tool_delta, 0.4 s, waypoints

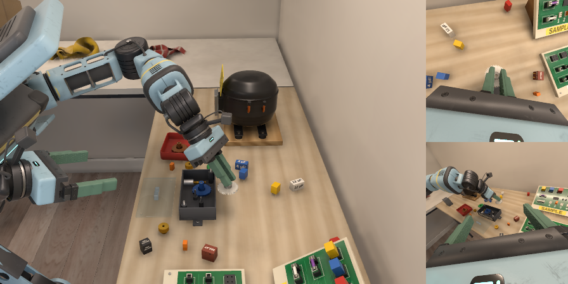R -224 463 654, 76 29 59, 62 -3 -79, 110. L 28 637 857, 53 80 -29, -48 0 -88, 12. Base. Camera 742, -1 53 85, 100 1 0

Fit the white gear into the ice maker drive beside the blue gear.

R500500500500500500500 L428499457498499502489 B500500500
